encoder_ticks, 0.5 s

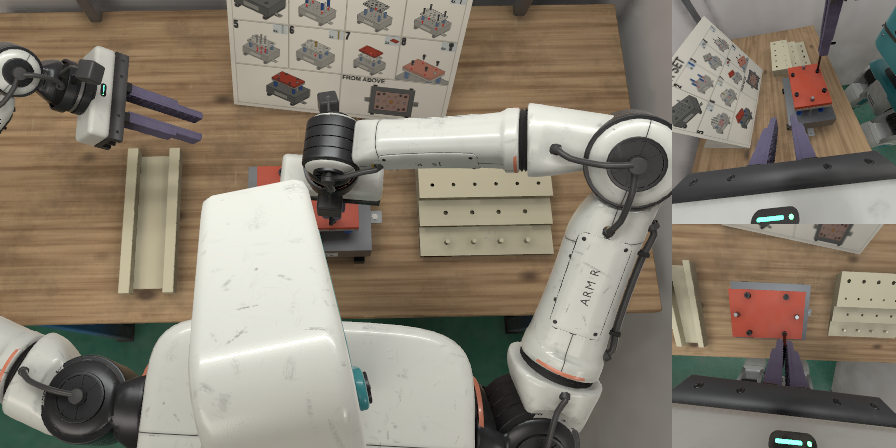R joints 125 13 -109 111 -61 71 89, 338 -9 226, 0 0 -100, -3 -100 0, 5. L joints 83 70 -77 100 -53 72 -61, 454 216 246, 5 -71 -71, -100 -7 0, 24. Torso joints 382. Base. Camera 91 -22 1104, 25 1 -97, 5 -100 1
3465,2198,812,3312,1359,2853,3061,5,2990,2850,1170,3188,1447,2867,1357,24,382,0,0,2048

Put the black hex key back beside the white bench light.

3476,2208,842,3296,1383,2892,2948,0,2991,2850,1170,3188,1447,2868,1357,24,382,0,0,2048
